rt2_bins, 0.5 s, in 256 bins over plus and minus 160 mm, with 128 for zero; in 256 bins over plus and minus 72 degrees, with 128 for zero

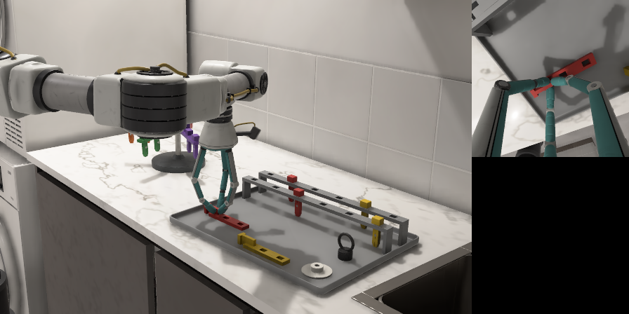R 448 -357 27, 0 0 -100, -82 -57 0, 5, tips 0 -8 199, 6 4 199, -10 6 200. Base. Camera -357 -1445 588, 59 75 -31, 79 -62 0

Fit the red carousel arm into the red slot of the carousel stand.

0 132 135 150 128 128 130 255 128 130 127 126 128 128 130 127 127 128 128 128
